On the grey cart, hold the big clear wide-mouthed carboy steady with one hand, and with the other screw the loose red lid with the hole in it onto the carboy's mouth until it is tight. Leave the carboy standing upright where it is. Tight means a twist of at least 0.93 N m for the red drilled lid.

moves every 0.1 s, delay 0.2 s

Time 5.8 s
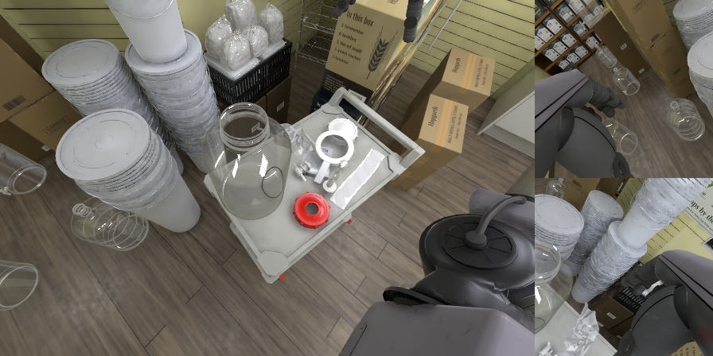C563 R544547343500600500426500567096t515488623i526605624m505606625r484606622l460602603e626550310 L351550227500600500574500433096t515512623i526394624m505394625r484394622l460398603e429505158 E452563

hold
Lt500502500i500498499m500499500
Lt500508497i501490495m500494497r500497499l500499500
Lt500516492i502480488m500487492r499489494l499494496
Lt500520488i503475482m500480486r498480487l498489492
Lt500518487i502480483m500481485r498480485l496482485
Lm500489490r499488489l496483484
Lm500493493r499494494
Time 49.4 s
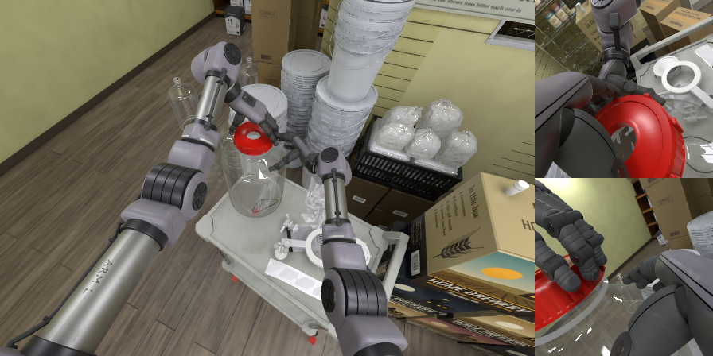C556 R503640369410543511507488599096t525479619i526609623m505615621r482621613l460604602e536613259 L487622369498600499403498524096t513523617i528376614m505382620r483387618l461400604e456589301 E518556

Lt501506494m500495496r499493494
Li500501500
Lt501500499l499496496
Lr500499500l499497496
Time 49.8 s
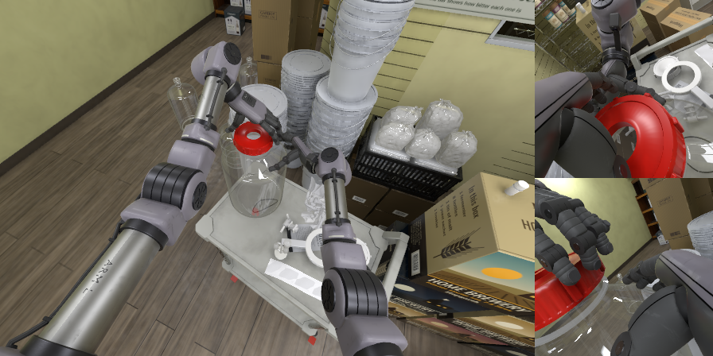C556 R503640369410543511507488599096t525479619i526609623m505615621r482621613l460604602e536612259 L487622369498600499403498524096t515532611i528374610m505374612r482375609l457384593e456589301 E518556

L499503499500496498500
L499505499500485498500
L500506498500469499500
L502504498500456500500
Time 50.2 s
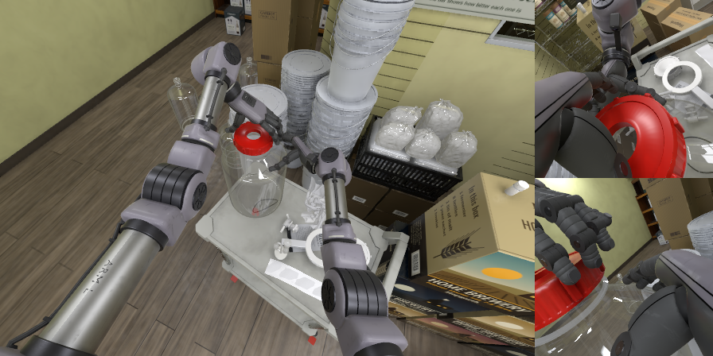C556 R503640369410543511507488599096t525479619i526609623m505615621r482621613l460604602e536613259 L487623369500600499402500520096t515532610i528374611m505373612r482374608l457383591e454594299 E518556

L503502498500449500500
L504501499500445500500
L504501499500444500500
L503502499500443500500t501499501
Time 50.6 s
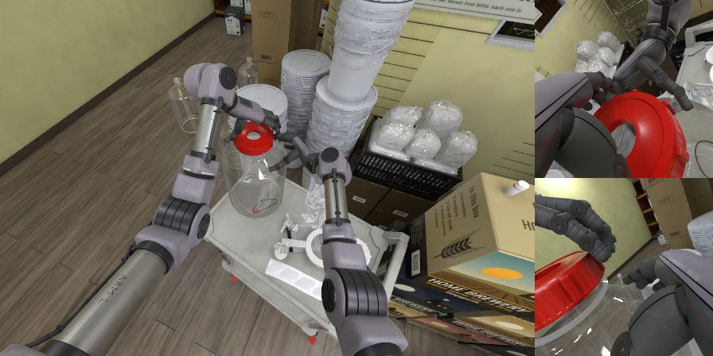C556 R503640368410543511507488599096t525479619i526609623m505615621r482621613l460604602e536612259 L488624369500600500409500458096t515533610i528374611m505373612r482374608l457383591e456614290 E518556

L502502499500443500500
L502502500500444501500t501498501
L502501500500444502500
L502501500500444502500
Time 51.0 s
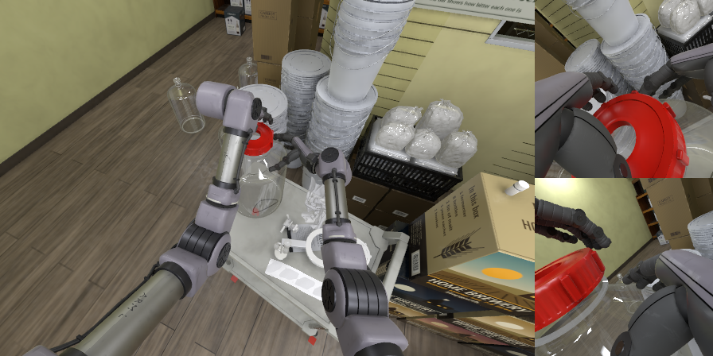C556 R503640368410543511507488599096t525479619i526609623m505615621r482621613l460604602e536612259 L488624369502600499468500405096t514533610i528374611m505373612r482374608l457383591e470619280 E518556

L502501500500443502500
L502501501500444502500
L501500501500449502500t502500500
L500500500500459502500
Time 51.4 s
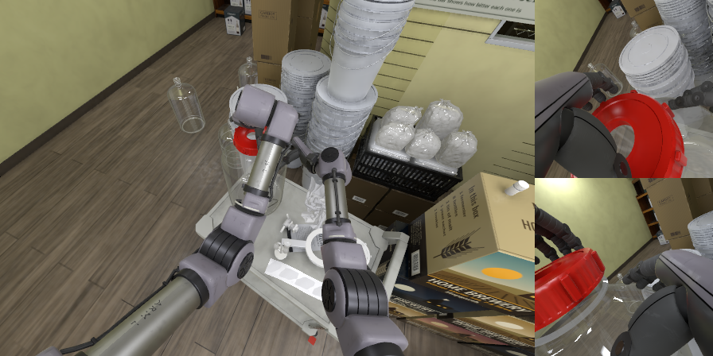C556 R503640368410543511506488599096t525479619i526609623m505615621r482621613l460604602e536612259 L489624370501600499545498411096t514532610i528374611m505373612r482374608l457383591e480612280 E518556

L500500499500474501500
R498511496 L500500499500488501500t500501500
hold
Lt499501500
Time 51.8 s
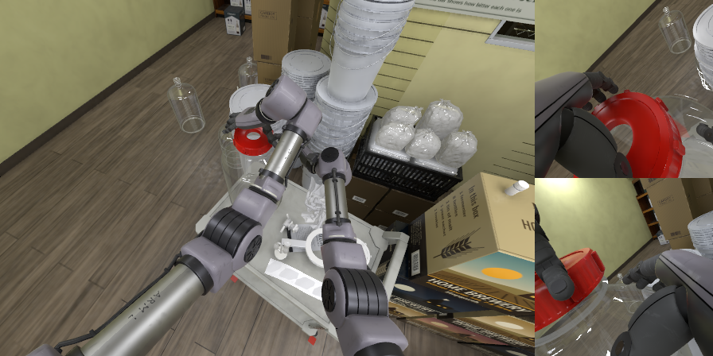C556 R503640368410543511506488599096t525479619i526609623m505615621r482621613l460604602e536612259 L489624370501600500583499444096t516532611i528374611m505373612r482374608l457383591e482602284 E518556

Lt499500500i500502501m500501500r500501501l500499500
Lt499497503i499505503m500504503r501505504l501504504
Lt500492506i499508506m500507506r501508506l502508507
Lt500489507i499510508m500510508r501510507l502510508
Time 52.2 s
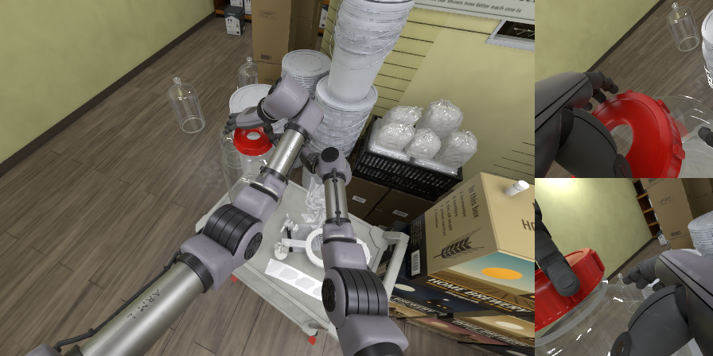C556 R503640368410543511506488599096t525479618i526609623m505615621r482621613l460604602e536612259 L489624370500600499583500445096t515533611i528375611m505374612r482374609l457383591e482601284 E518556

Lt500491506i499511508m500511508r501511507l502510508
L499502499t500501499i499511507m500500499r501511507l502509506
Lt500497501i500503500m500503499r500503502l500499500
Lt500492503i500505500m500503499
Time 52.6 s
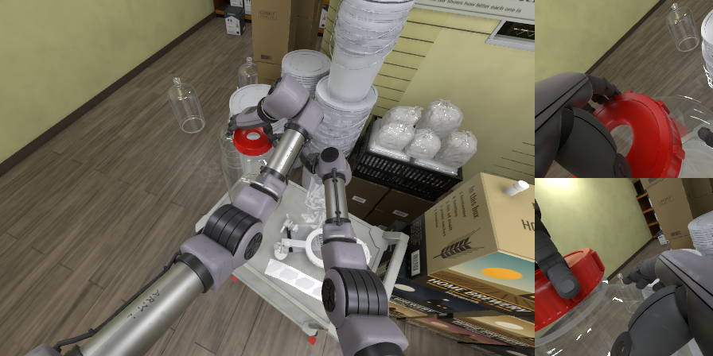C556 R503640369410543511506488599096t525478618i526609623m505615621r482621613l460604602e536612259 L489623370500600500583500445096t515527616i527384619m505380619r483387618l460395601e482601284 E518556

Lt500494503i500501499m500502501
Lt500496502m500504502r500501500l500500499
Lt499498501i500503502m500507503r500502501l500501501
Lt499496503i500507504m500509504r500503502l501502502
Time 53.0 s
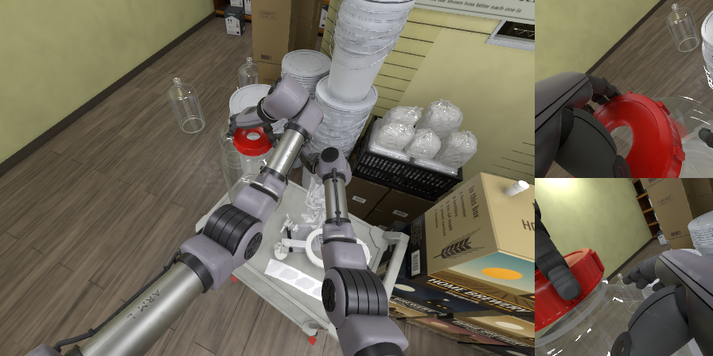C556 R503640368410543511506488599096t525478618i526609623m505615621r482621613l460604602e536612259 L489624370500600500583500445096t516523617i527385618m505380617r483388619l459393600e482602284 E518556

Lt499494503
L500502498t499492503
Lt500490504i500506502r500502501
Lt500490504i500506502
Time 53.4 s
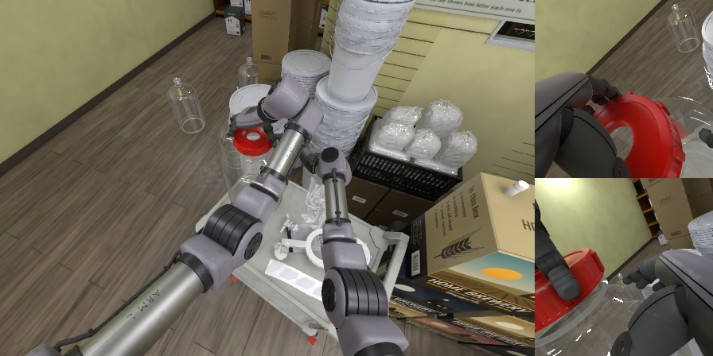C556 R503640368410543511506488599096t525478618i526609623m505615621r482621613l460604602e536612259 L489623370500600500583500445096t515525617i527386620m505382619r484390620l460395601e482601284 E518556

Lt500489504i500507502m500508502
hold
Lt500488505i500507503m500509503
Lt499487505i500507503r500502500
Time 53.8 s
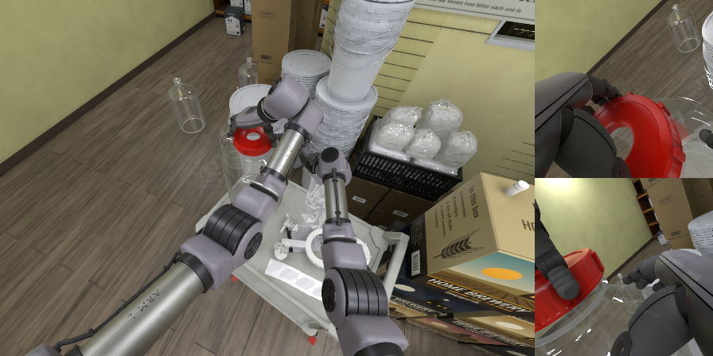C556 R503640368410543511506488599096t525478618i526609623m505615621r482621613l460604602e536612259 L489623370500600500583500445096t515523618i527387620m505382619r484390621l460395602e482601284 E518556

hold
L500503497499504499500t500484506i500509503m500510503r500503501
L501503497499511499500
L501503497499520499500t498482506i500510504m500511503r500504501
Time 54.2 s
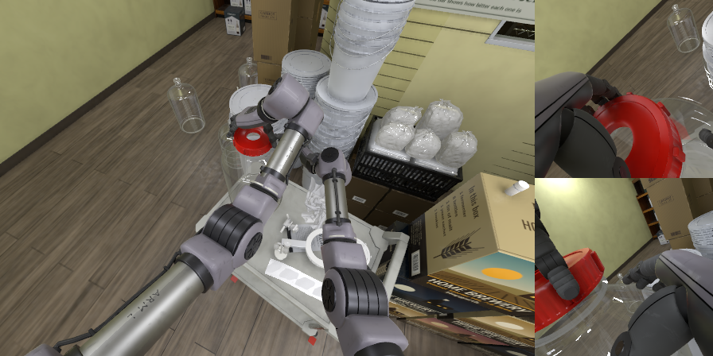C556 R503640368410543511506488599096t525478618i526609623m505615621r482621613l460604602e536612259 L489623370500600500583500444096t515523618i527387620m505382619r484391620l460395602e482602284 E518556

L501504496499529499500t495481506i500511504m500508502r500504501
L501504496500538499500t493481506i500512504r500505501
L500504495500544500500t493479506i500513505
L500504495500541500500t492478506i500513505m500508502r500505502
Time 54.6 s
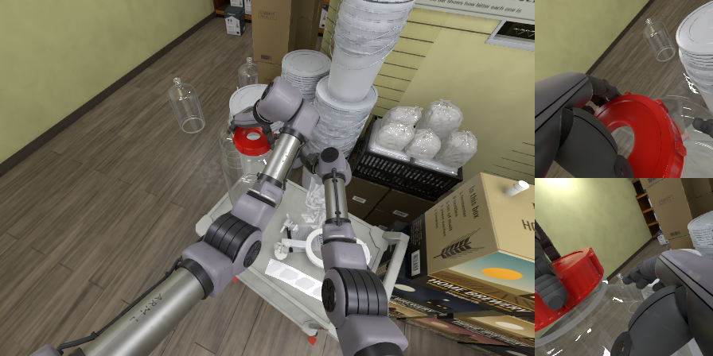C556 R503640369410543511507488599096t525478618i526609623m505615621r482621613l460604602e536612259 L489623370500600500563499423096t519522619i527387620m505386621r484391620l460395602e481611280 E518556

L500504496499530500500t493477506i501514504
L500503497499521500500t493476506i500516505m500509502r500506502l500501501
L500504496499518500500t497476505i500520507m500513504r500508502l500502501
L500504496500518500500t497475504i500520506l501504502
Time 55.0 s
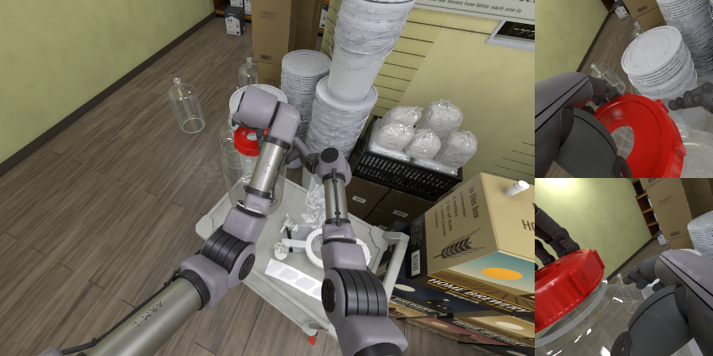C556 R503640369410543511507488599096t525478618i526609623m505615621r482621613l460604602e536613259 L489623369500600500521500402096t514518620i527388620m505387621r484392621l460396602e477617278 E518556

Rt490508503i500498501m500496502l500499500 L500504496500518500500i500521506m500513503
Rt490510504i500497501m500495502r500498501 L500504496499518500500i500520506m500512502
L500504496499518500500t497476504i500521506r500508502
Rl500501499 L500504496499518500500t497477504i500521506r500508502
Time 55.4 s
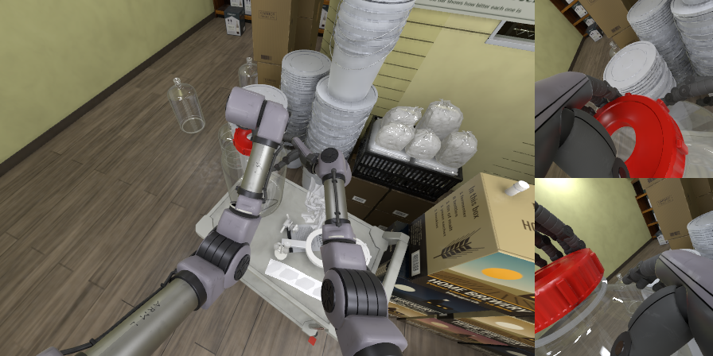C556 R503640369410543511507488599096t525478618i526608623m505615621r482621613l460603602e536613258 L489623369500600501500501400096t515516620i527388620m505387622r484393621l461402606e474619278 E518556

Rt490511503 L500504496499518500500i500521506r500508502
L500504496499518500500i500521507r500509502
Rl500501500 L500504496499519500500i500521507r500509502
Rl500501500 L499504496499526500500i500522507r500509502
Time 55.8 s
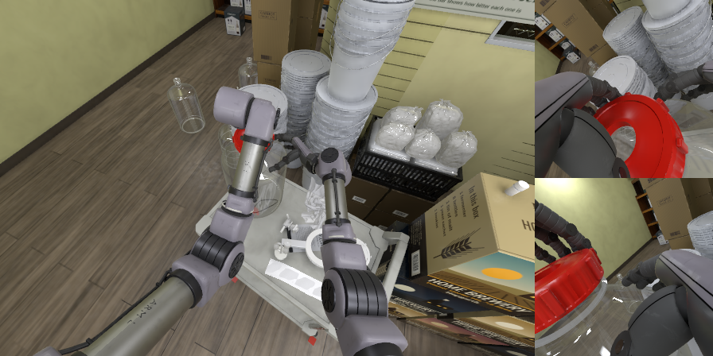C556 R503640369410543511507488599096t525478618i526606624m505615621r482621613l460604601e536613258 L489623369500600500478500402096t515516620i527387620m505387622r484393621l461403606e470620279 E518556

Rt490509504 L498504496499538500500i500523507r500509502
Rt490507503i500501500 L497505496499546500500t496478504i500523507r500509502
Rt490507502i500502499m500496501 L497505496500549499500i500523507m500512502r500509502
Rt490509503i500501500m500495502 L497505496500543499500i500523507r500509502
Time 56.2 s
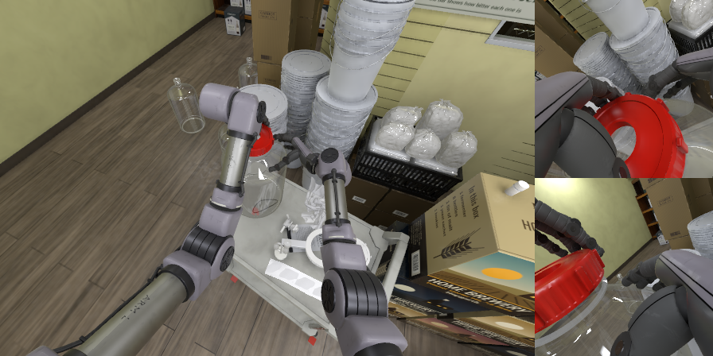C556 R503640368410543511507488599096t525478618i526606624m505615621r482621613l460605601e536613258 L488623368500600500442500418096t516516621i527386620m505387622r484393621l461403606e462619285 E518556

Rt490511503i500499500 L497504497500535499500i500523507r500509502
L497504497500527499500i500523507r500509502
Rt490509503i500499500 L497504498500520499500i501523507r500509502
Rt490507503i500501500 L497504498500514499500t495478503i501523507r500510503
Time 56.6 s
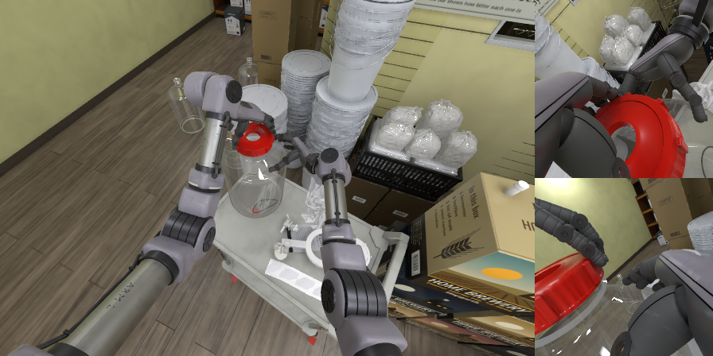C556 R503640368410543511507488599096t525478618i526606623m505615621r482621613l460605601e536613258 L488623368500600499409500459096t516517621i527386620m505387622r484393621l461403606e455612291 E518556

Rt490506502i500502499m500496501 L498504498500510499500i501524507r500510503
Rt490506502 L498504497501507499500t494479503i501524507r500511503
L498505497501506499500i501524507r500512503
Rt490507502 L498505498500506499500i501524507r500512503
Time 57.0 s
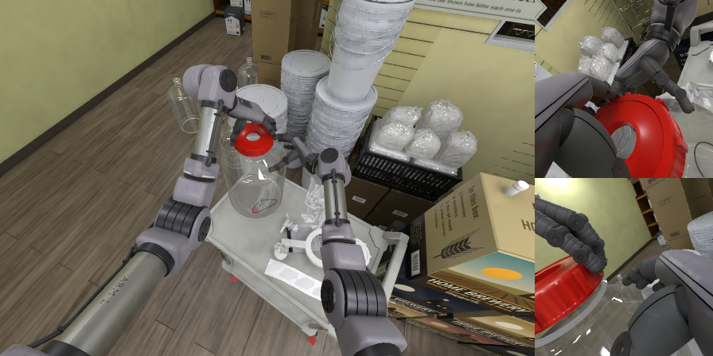C556 R503640369410543511507488599096t525478618i526607623m505615621r482621613l460605601e536613258 L487623368499600499404499473096t516516621i527386620m505387622r484392622l461403606e454609293 E518556

Rt490506502 L498505498500507498500t494480503i501524507m500512502r500512503
Ri500501500r500499500 L498505498500507498500i501525507r500512502
Rt490505502 L498505497500507499500i501524507r500512502
L498505498500507499500t493480503i501524507r500512502
